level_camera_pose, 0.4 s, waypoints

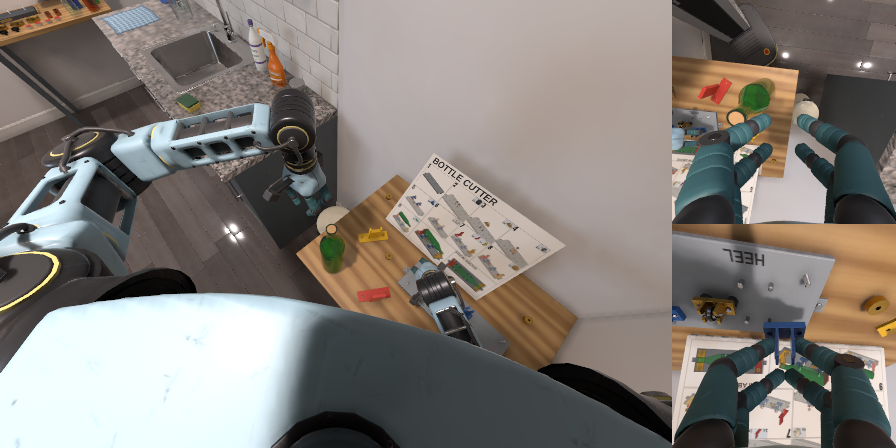R 302 713 185, 33 85 40, -76 -1 65, 14, tips 19 -14 131, 19 16 131, -19 8 128, -19 -6 128. L -64 451 285, 0 100 1, -73 -1 68, 26, tips 18 21 131, 19 -21 131, -19 -21 131, -19 20 131. Base. Camera 804, 0 89 45, 100 0 0
R575678296533585540424499565014t500500500i500500500m500500500r500500500 L484613321500600501427499568026t500500500i500500500m500500500r500500500 B500500500

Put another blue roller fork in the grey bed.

R586684294540585535434500575000t500504499i500494498m500503501r500497501 Lm500499500
